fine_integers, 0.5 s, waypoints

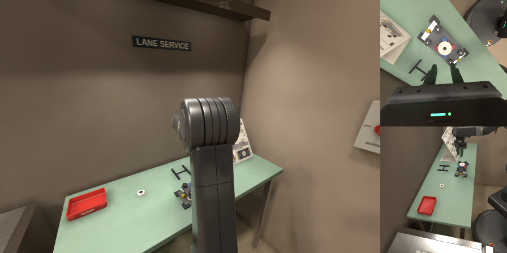R 526 191 175, 0 1 -100, -99 -11 0, 33. Base. Camera -80 28 606, 90 27 -35, 29 -96 0
52552,19081,17528,-23342,20964,89,3302,0,0,0

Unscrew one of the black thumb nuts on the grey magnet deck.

52917,17348,14190,-13177,28534,-3,3302,4,5,0
